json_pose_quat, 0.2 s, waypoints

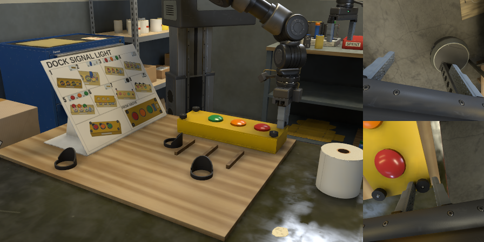R 558 -31 76, 0 0 -100, -52 86 0, 34. L 321 463 284, 0 0 -100, 0 -100 0, 110. Base. Camera 1330 -778 458, -84 42 -34, 45 89 0
{"right": {"position": [0.558, -0.031, 0.076], "rotation": [0.001, 0.269, -0.963, 0.000], "gripper": 0.034}, "left": {"position": [0.321, 0.463, 0.284], "rotation": [0.000, 1.000, 0.000, 0.000], "gripper": 0.110}, "base": [0.000, 0.000, 0.000]}

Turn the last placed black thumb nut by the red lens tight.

{"right": {"rotation": [0.001, 0.528, -0.849, 0.001]}, "base": [0.000, 0.000, 0.001]}
